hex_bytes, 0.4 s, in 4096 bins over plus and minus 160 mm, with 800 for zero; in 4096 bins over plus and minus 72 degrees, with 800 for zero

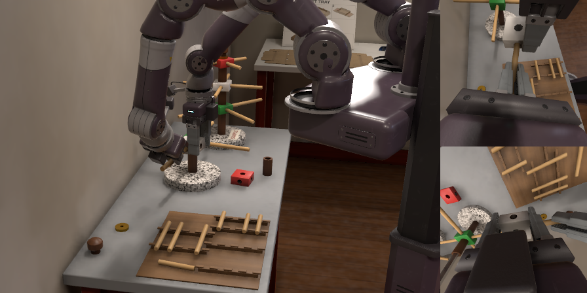R -46 549 1348, 0 100 1, -38 1 -92, 57. L -104 552 1277, 20 67 72, 91 15 -39, 11. Base. Camera 763, 0 38 93, 100 -1 0

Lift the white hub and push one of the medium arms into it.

8008008008008008007FE84B800844800800800FF1800800800
